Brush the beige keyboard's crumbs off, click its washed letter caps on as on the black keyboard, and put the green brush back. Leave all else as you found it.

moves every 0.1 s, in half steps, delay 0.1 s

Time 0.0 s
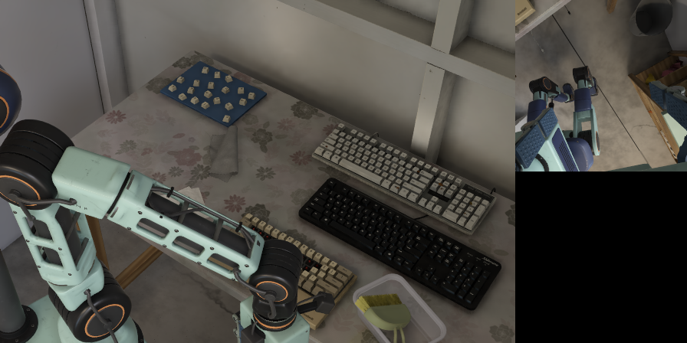C545 R505777406500600500560500420138e426674424

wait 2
Re497502488
hold
Re495502484
hold
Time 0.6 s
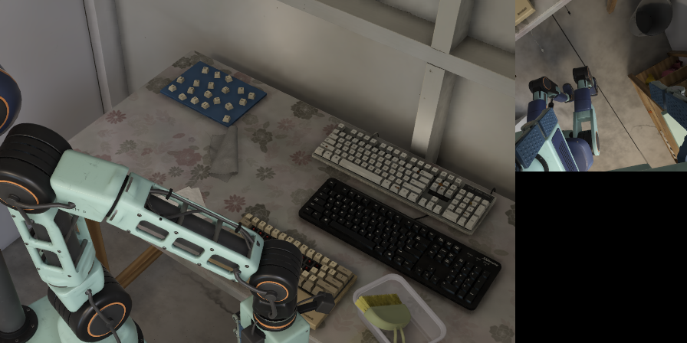C545 R505777406500600500560500420138e425674422

hold
hold
B502502501
B505506504
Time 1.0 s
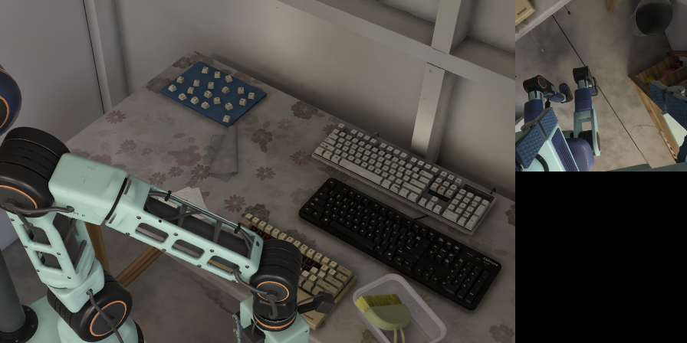C545 R505777406500600500560500420138e425674421

B509511508
B512517512
B516522515
B519525518
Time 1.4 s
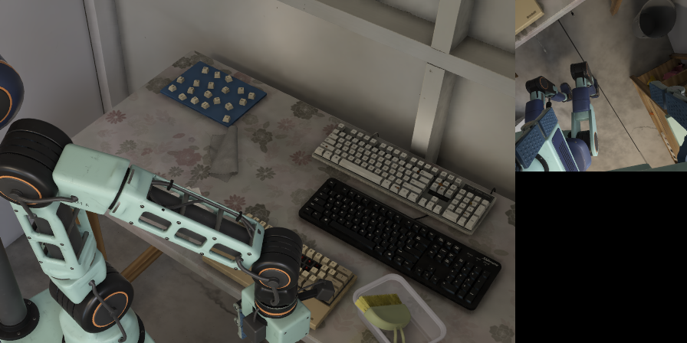C545 R506777414500600500562500421138e425674426

B522529521
B524532523
B525534524
B526535525
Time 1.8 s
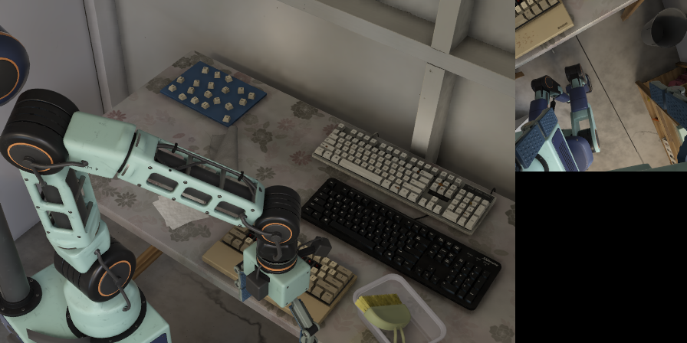C545 R506777435500600500567500425138e425674442

B527537525
B527537525
B527536525
B526535525
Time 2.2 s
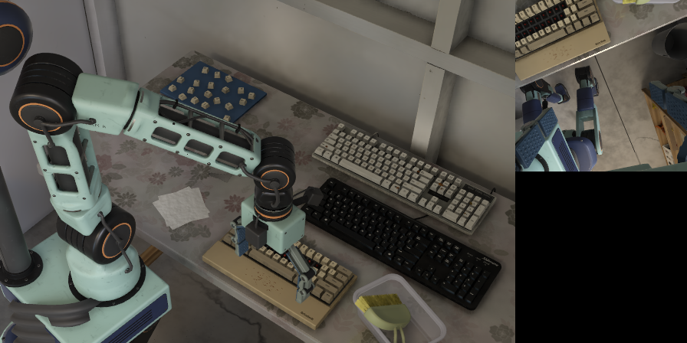C545 R505777461500600500572500431138e423674462

B524532523
B522529521
B519526518
B516522515
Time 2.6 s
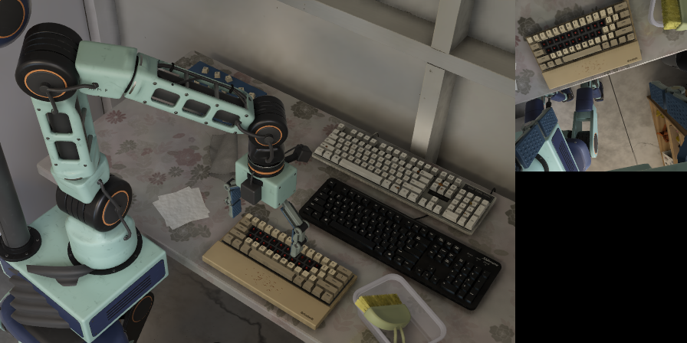C545 R502777485500600500577500436138e421674480

B513517512
B509512509
B505507506
hold
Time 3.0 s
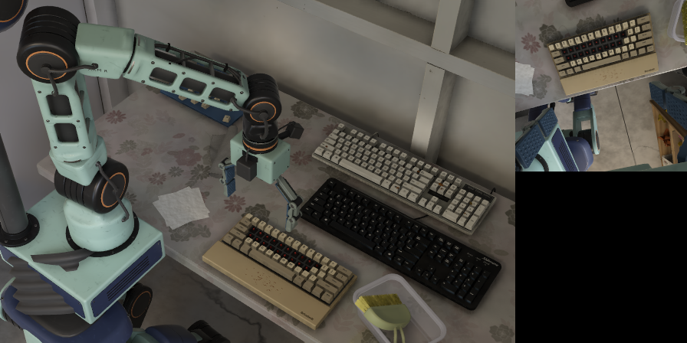C545 R500777498500600500579500439138e419674490

hold
hold
hold
R512504493500502500460
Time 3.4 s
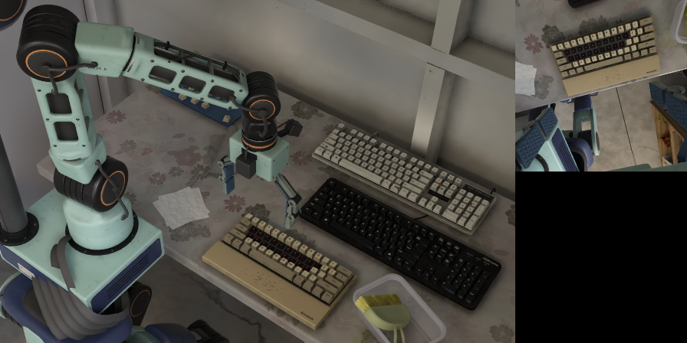C545 R500777499500600500580500440138e418674491

R529510486501506502460
R548516477501510502460
R563520468501514502464e589508626
R579524458501518502500
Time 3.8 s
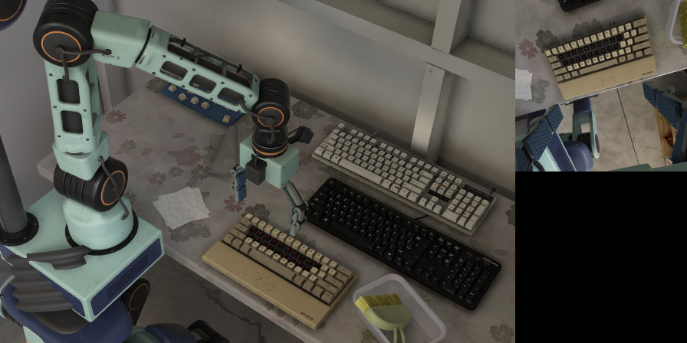C545 R505779495499600501577501436118e426673503

R593530450503520500500
R605530446502522499500
R611526442503524500500
R613524440501524502500
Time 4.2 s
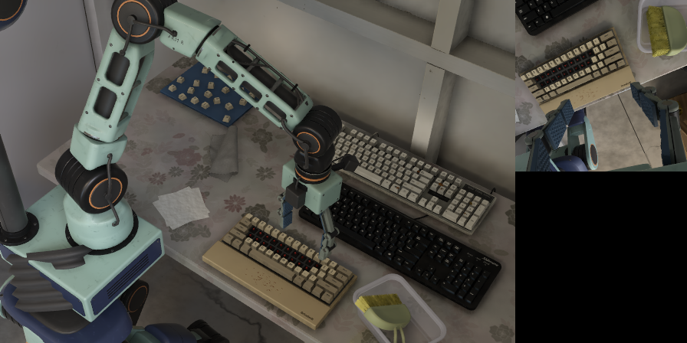C545 R525785485498600503566503425095e455683523

R614526439501524502500
R610530443502522499500
R593538450502516499500e584576459
R572536463500512497500e564566465
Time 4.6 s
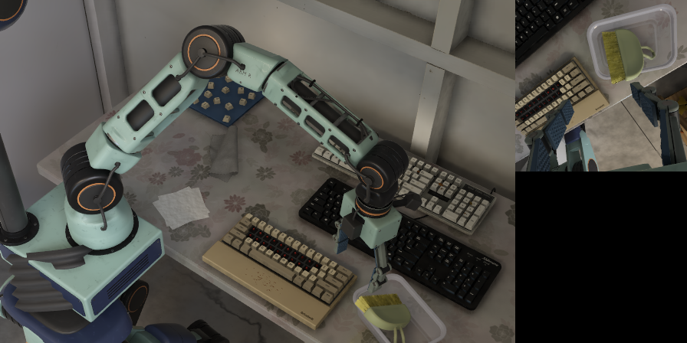C545 R550791472496600505553506415095e482700518

R550530477
R528516487500504497500
R512504496
hold
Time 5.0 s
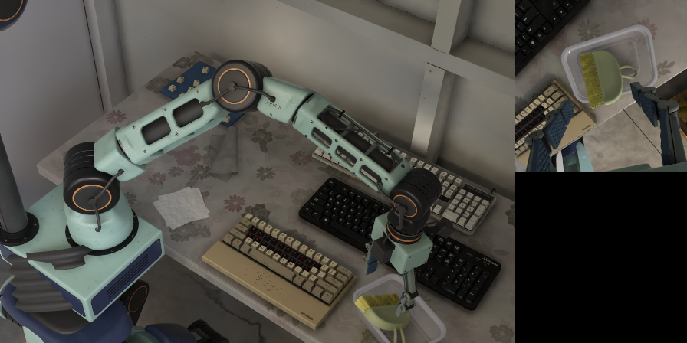C545 R561798465496600506548507412095e493712511

R500496503499500498500
R500498500
hold
hold
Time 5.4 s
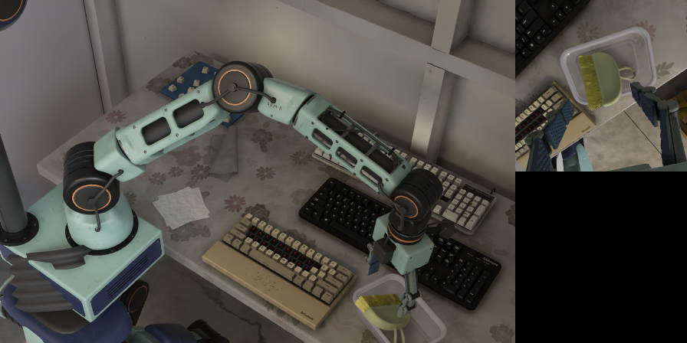C545 R562798465497600505547506412095e493712511

R500504500
R502510499
R502520499499498498500
R502530499
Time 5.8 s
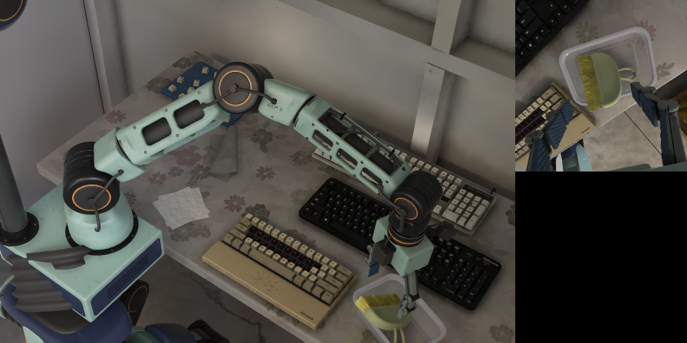C545 R562799465497600505548506412095e493712511

R500536500497498500500
R502536499
R500534500
R500532500
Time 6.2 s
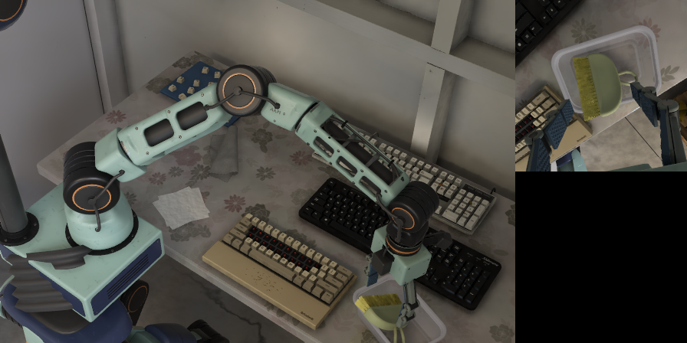C545 R562807465498600504549504413095e494714512

R498528501
R498522501
R500516500
R500512500
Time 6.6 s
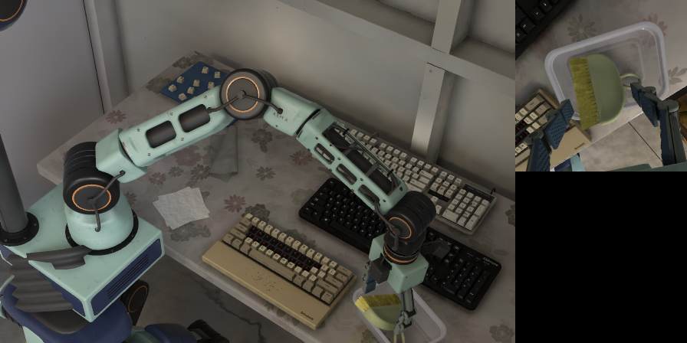C545 R562813465498600504549505413095e495716512

R500506500
hold
R500500500500500500478
hold
hold
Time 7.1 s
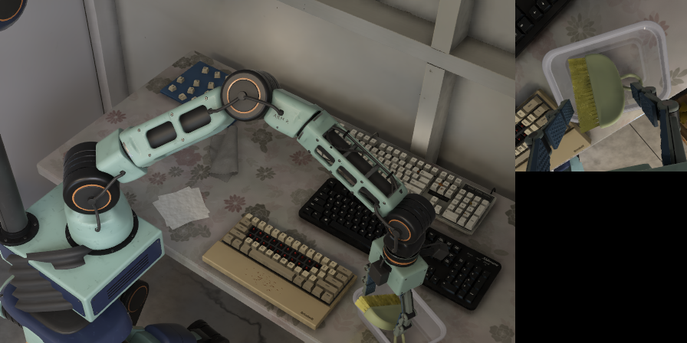C545 R562814465498600504549504413094e496717512

hold
hold
hold
R500492500500500500495
R500482500
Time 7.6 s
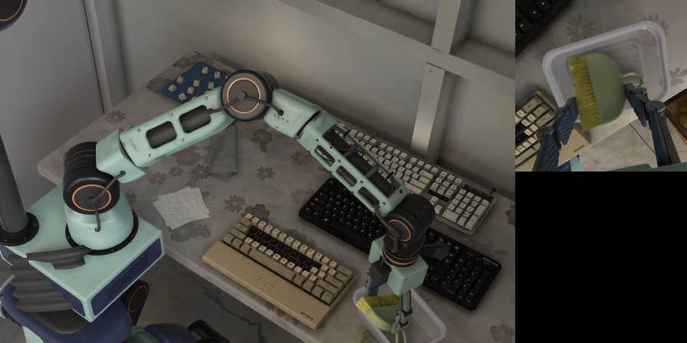C545 R562814465498600504549504413076e496717512

R500468500e495492504
R500458500e494488505
R500446503e488482501
R498440507e484476502
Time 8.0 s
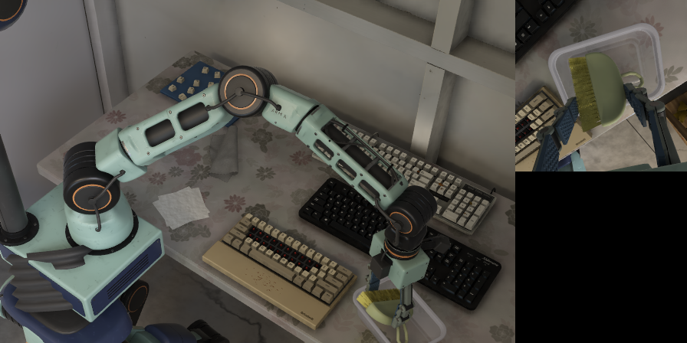C545 R562808465498600504549504413075e494715512

R490450520500500497500e476468515
R483460540501502494500e465458534
R472476566498504491500
R466488585499504488500
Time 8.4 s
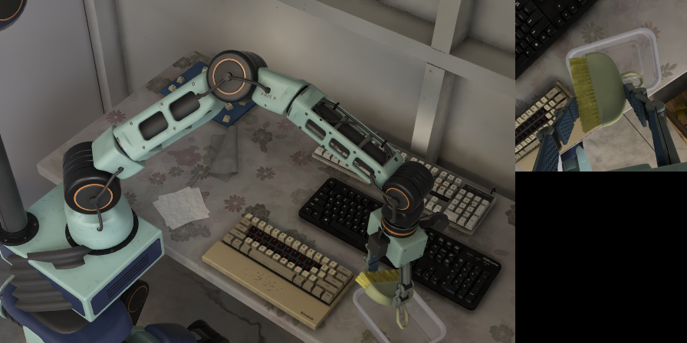C545 R560797470500600504548503413075e489707516

R460496597498504487500
R458498601499506486500
R457498602499506486500e414454552
R457500600500506487500e416462545
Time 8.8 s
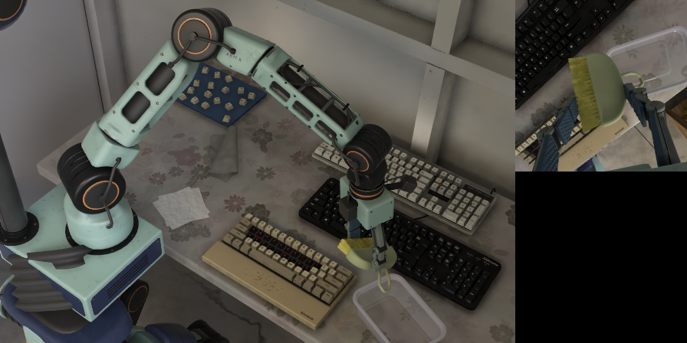C545 R552795491512599502545497411075e472694529

R456500605500506487500
R457498602499506486500
R457500602499506486500
R457500602500506487500e420480523
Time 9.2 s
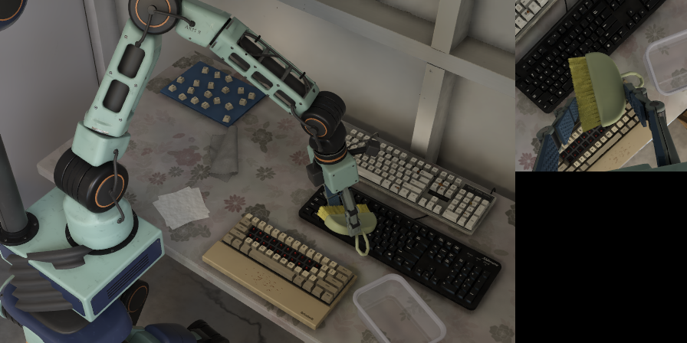C545 R542795513523597501540491409075e452686537

R457500602500504487500e424488525
R457500602502504486500e423494528
R457500602502504486500e426500531
R456500605502504486500
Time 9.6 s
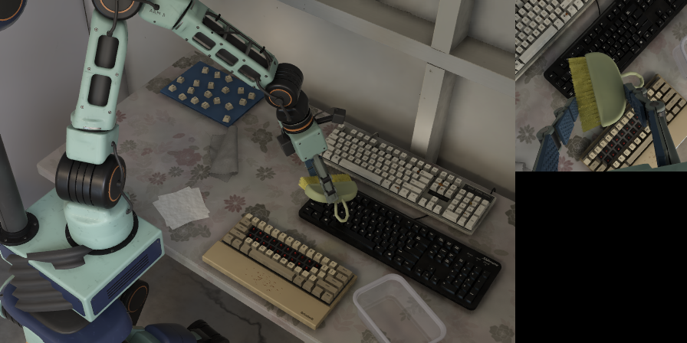C545 R533795535534594500534488407075e435683543

R456500605501506484500
R456500605501506484500
R458504601500504487500
R460512597500504487500
